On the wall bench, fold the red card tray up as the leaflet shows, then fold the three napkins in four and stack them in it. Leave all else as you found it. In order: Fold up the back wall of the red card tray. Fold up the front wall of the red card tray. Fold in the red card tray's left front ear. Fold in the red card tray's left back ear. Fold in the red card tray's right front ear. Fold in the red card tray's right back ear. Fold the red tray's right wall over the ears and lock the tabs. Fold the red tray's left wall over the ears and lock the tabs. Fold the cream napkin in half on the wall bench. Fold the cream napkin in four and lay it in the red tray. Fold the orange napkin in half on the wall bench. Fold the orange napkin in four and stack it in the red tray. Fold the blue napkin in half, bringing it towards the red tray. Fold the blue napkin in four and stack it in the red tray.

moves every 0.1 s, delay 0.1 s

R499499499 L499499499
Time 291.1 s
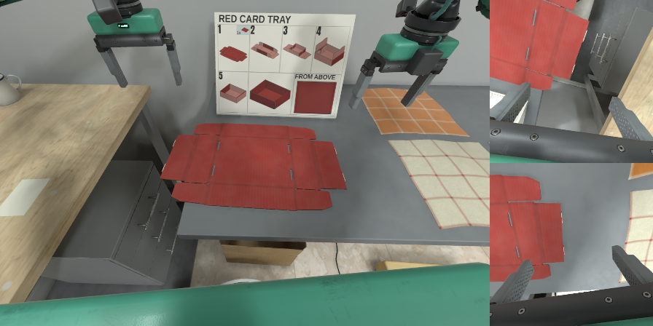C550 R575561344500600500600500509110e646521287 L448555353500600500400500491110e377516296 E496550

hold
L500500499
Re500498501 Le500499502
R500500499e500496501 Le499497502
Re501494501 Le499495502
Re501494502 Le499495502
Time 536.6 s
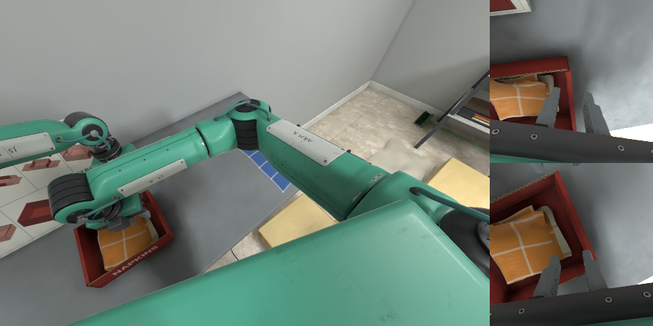C553 R428633303506598521591486539032e505577338 L417633330519598489591486539032e356549264 E481553

hold
hold
R513498503
R525498506
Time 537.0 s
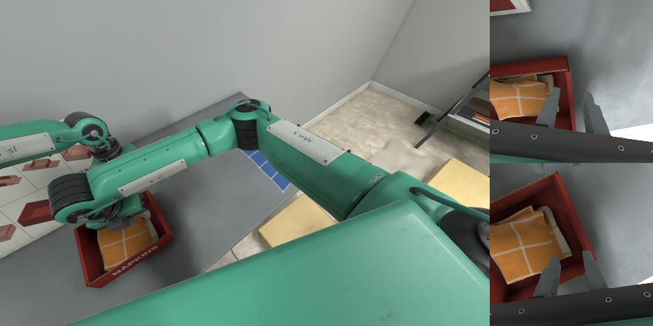C553 R430633304506598521591486539032e507577339 L417633330519598489591486539032e357549264 E481553

R532498509
R532497509
R531497508
R531498508
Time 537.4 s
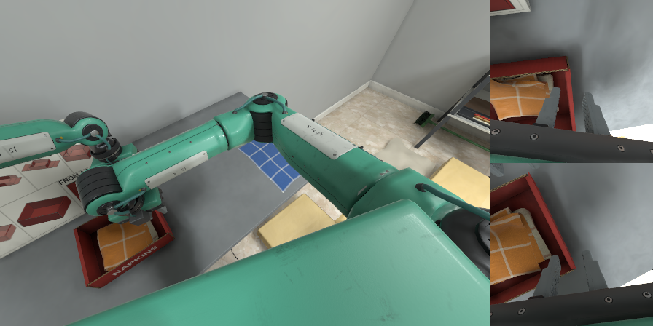C553 R441633307506598521591486539032e515577343 L417633330519598489591486539032e356549264 E481553

R532498510e530503512
R534497511500500500503e531502511
R535498512500501500500
R536498513499502500500 L503499500
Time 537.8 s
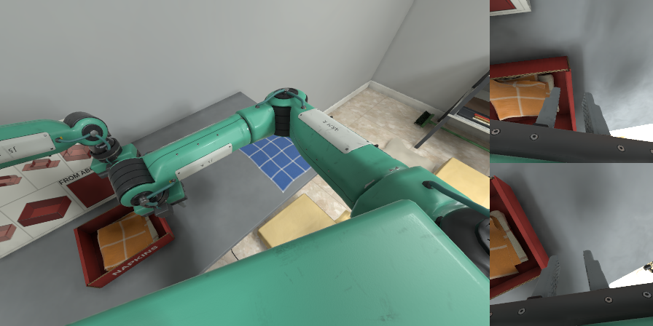C553 R456632312505598521591486539035e531577350 L417633330519598489591486539032e356549264 E481553

R536499515498506501500 L510499505
R537499516497509501500 L518498510
R538500518497511501500 L523498513501501500500
R539499519496511502500 L523498514501503500500
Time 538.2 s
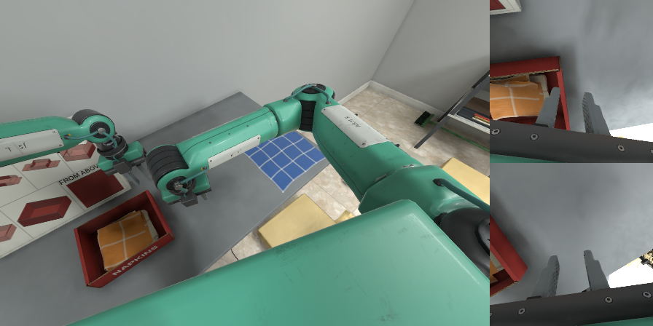C553 R469632318506598518594489531035e544577354 L421633333519598489591486539032e358549267 E481553

R539500521496511502500 L523498514502506500500
R539500523497511502500 L524498514504509500503
R539501524497511502500 L525499514505511500500
R539501526497511502500 L527500515505511501500
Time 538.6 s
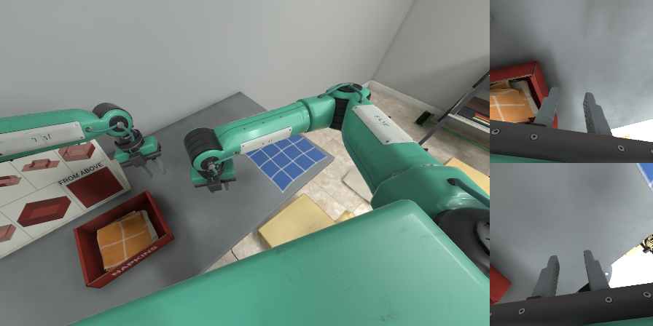C553 R487632329505599511599494514035e571577354 L432633340518598492595485527035e365550277 E481553

R538503528496511502500 L529500516505511501500
R538503530496511502500 L529500516505511500500e522500523
R537504531497511502500 L530501516505511500500
R536504531497510502500 L531502516505511500500
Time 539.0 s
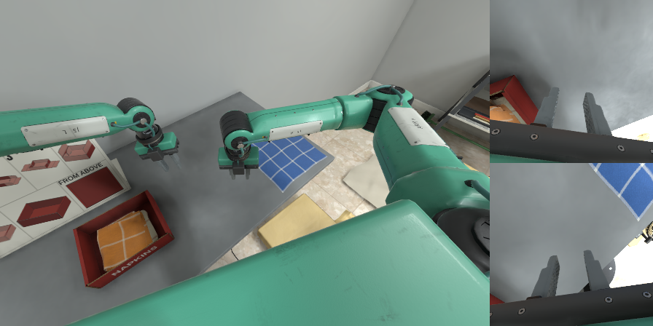C553 R502633342503600505600497498035e592575349 L443633348516599496598484510035e373549287 E481553

R535505531497510502500 L533503515504510500500
R535505532497511501500 L534505514504510500500
R534505533497511502500 L535506514505511500500
R533504533496511502503 L536506513505511500500
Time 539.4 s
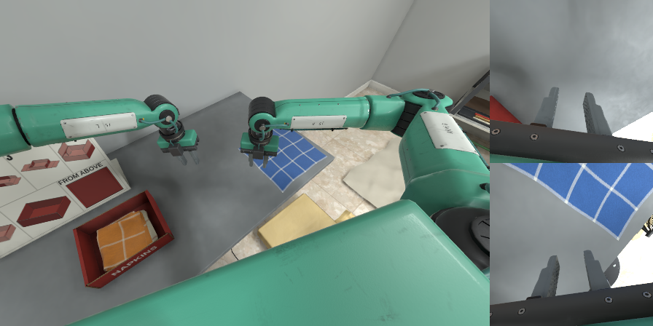C553 R514635354501600500599499485035e604574344 L456635354515599498599485496035e381551293 E481553

R532504533497511502500 L537505512505511500500
R531503533497511502500 L537506512505511500500
R531503533497511502500 L538507511505511500500
R531502533497511501500 L538506510505510500503
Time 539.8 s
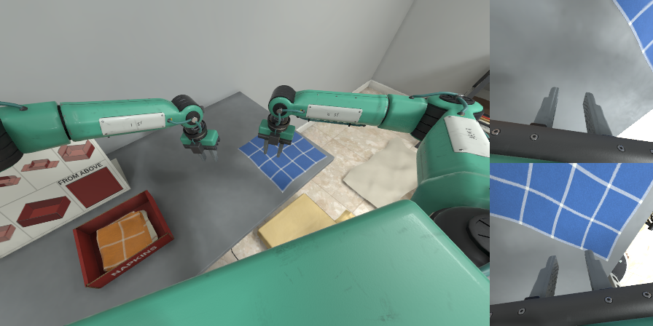C553 R529638370496600494594502467038e616573337 L473638360515599503596486477035e396556303 E481553

R530502533497511502500 L538505510505510500500
R529501532497511502500 L538504509505511500500
R527501530497511502500 L537504508505511500500e533507512
R527501529497511502500 L537503507505511500500e534505511
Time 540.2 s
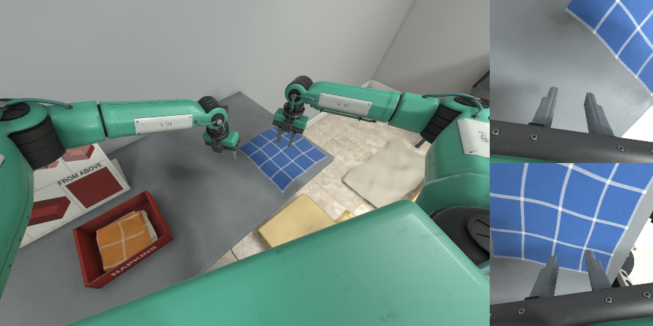C553 R541638384492599490588502452038e620573335 L489641365515599507591489461038e409558309 E481553

R525503527497510502500 L535503506505510500500
R524504526497510501500 L533504505505510500500
R522507524497511501500 L531506505504511500500
R520509522497511502500 L528507505504511500500
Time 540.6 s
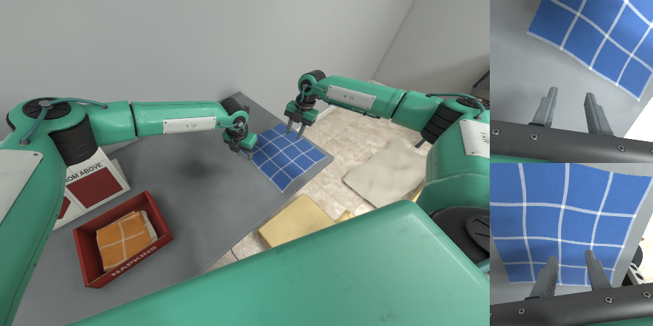C553 R552641396487598486579502439038e620573335 L503643368516598510584492447038e421561312 E481553

R519511520497511502500 L525509505505511500500
R518513518497511502503 L523511504505511500500
R515516516497511502500 L521514503505511499500
R514519515498509501500 L518516503505510500503
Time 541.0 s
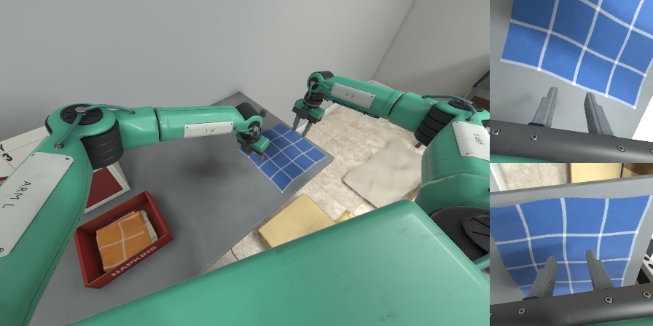C553 R558646404482597484570501429041e618575335 L513647371517598513576495435038e428564313 E481553

R513521514499506500500 L516518503505510500500
R513519513500502500500 L514516503505510500500
R508512507 L508510501503507500500
L502503499
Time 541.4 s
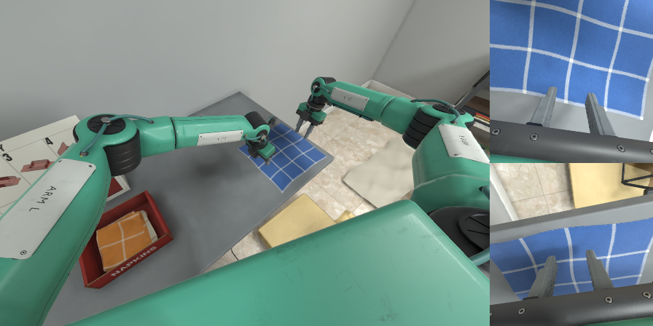C553 R564655410480596483565500424041e614579337 L519655372519597516566500424041e435570313 E481553

hold
hold
hold
hold
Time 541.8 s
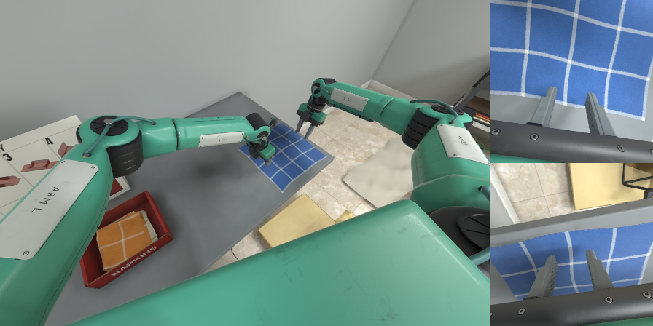C553 R564655410480597483565500424041e614580337 L519655373519597517565500424041e436571313 E481553

hold
hold
R498498498 L498498498
R497497498 L497498497
hold
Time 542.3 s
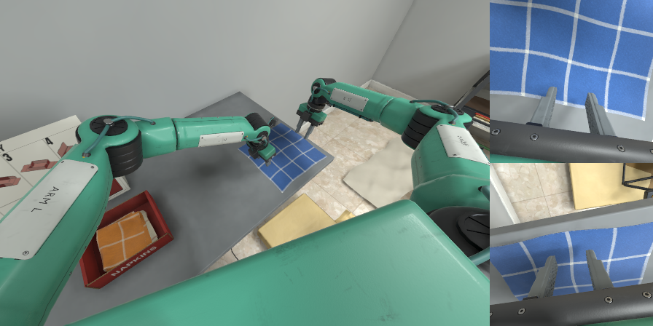C553 R564655410480597483565500424041e614580337 L519655372519597517565500424041e436571313 E481553

hold
hold
R502506498500502500500 L499507501500502500500
R503513498500504500500 L497515502500503500500
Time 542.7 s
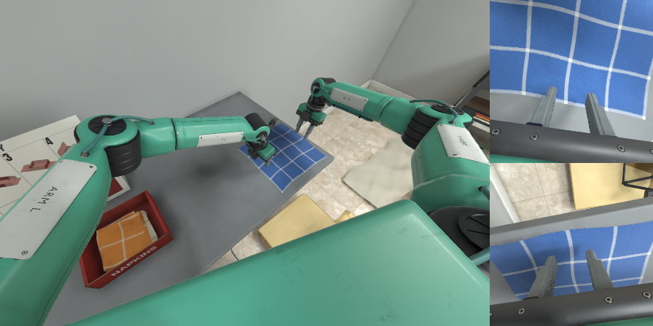C553 R563655410480597483565500424041e614580337 L519655372519597517565500424041e435570313 E481553

R503515499 L497517501
R500513499e493504504 L499513499
R499510498 L500510499
R500506498 L500507498
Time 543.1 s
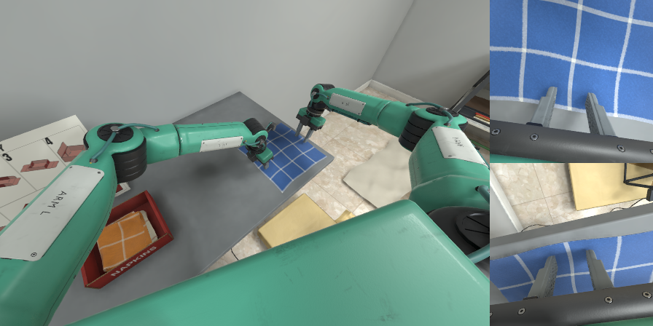C553 R564661410480597484562500422041e613581337 L518662373520597516563500422041e437576312 E481553

R500502498 L499503498
R500501498500500500497 L499501498500501500497
L499501499500501500496
hold
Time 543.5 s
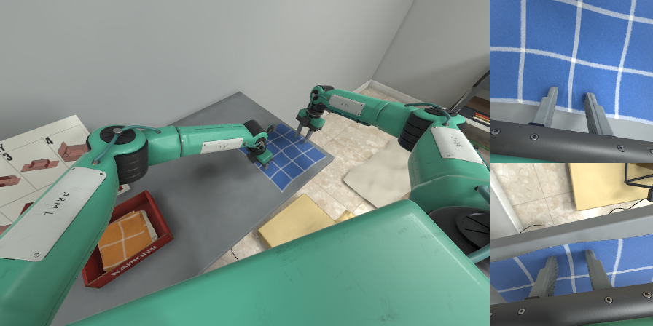C553 R565662410479597484562500422038e612582338 L518663374520597516562500422037e437576313 E481553

L500501499500499499503
hold
L499501499500500500500
R500501499500500500503
hold
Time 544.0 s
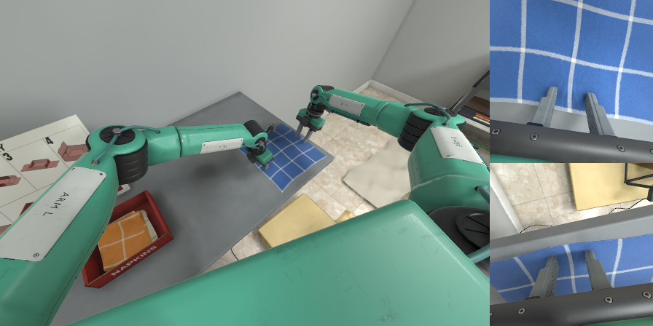C553 R565662411479597484562500422038e612582338 L518663374520597517562500422040e437576313 E481553

R500501499500500499494 L499501499500500500493
hold
R500500498
hold
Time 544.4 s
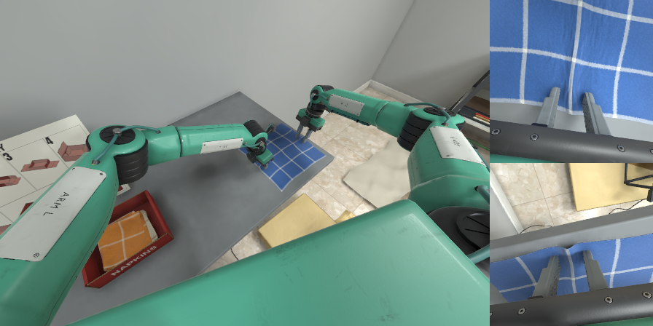C553 R565662411480597484562500422033e612582338 L518663374520597517562501422033e437576313 E481553

R500500498500500500494 L499500498499500500494
hold
hold
hold
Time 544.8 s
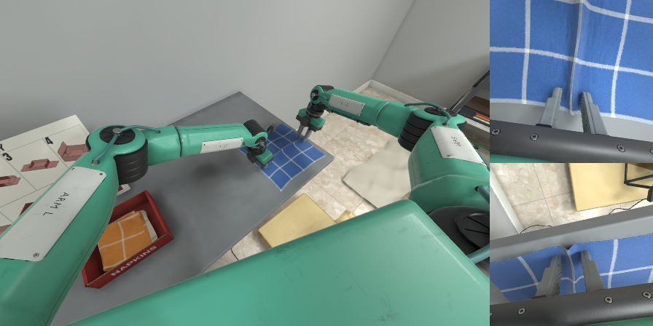C553 R565662410480597484562500422027e612582337 L518663373520597516562500422027e437576312 E481553

R500500498500500500492 L500500499500500500492
hold
hold
hold
R500500499500500500494 L499500498500499500494
